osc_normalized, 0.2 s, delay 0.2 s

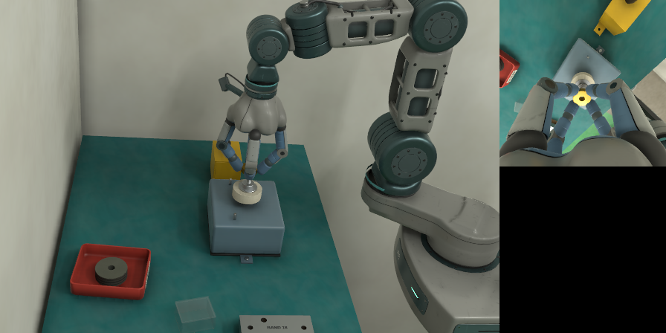R 484 -106 163, 0 0 -100, -99 16 0, 24, tips 0 -22 156, 21 0 157, 0 21 156, -23 0 156. Base. Camera 681 956 870, -15 -82 -55, -99 11 11

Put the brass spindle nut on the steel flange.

[0.002, 0.001, -0.058, 0.000, 0.000, 0.000, 0.88, 0.000, 0.000, 0.000, 0.000, 0.000, 0.000, 0.000, 0.000, 0.000, 0.000, 0.000, 0.000, 0.000, 0.000, 0.000]
